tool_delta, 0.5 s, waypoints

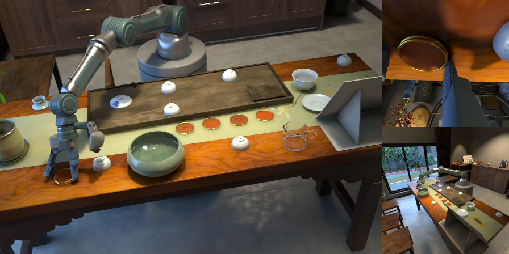R -466 987 1031, 4 86 -50, 99 -11 -10, 84. Base. Camera 977, -4 61 79, 100 6 0

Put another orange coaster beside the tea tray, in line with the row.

R496500492500500500482
